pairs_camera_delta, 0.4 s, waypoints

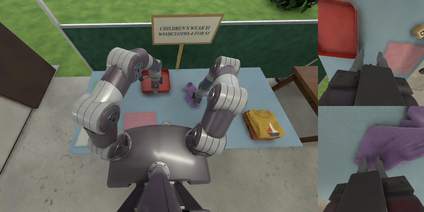R 298 -35 923, 0 41 91, 26 -88 39, 25. L -24 -123 789, 0 42 91, -1 91 -42, 40. Base. Camera 847, 0 -42 -91

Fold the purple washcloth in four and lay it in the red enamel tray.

R: position x=-2 y=+7 z=-8 rotation rx=-0.4 ry=-0.1 rz=+0.0 grip=+13 | L: position x=+0 y=+0 z=+0 rotation rx=+0.2 ry=+0.1 rz=+0.3 | base forward=+0 left=+0 turn_left=+0.0
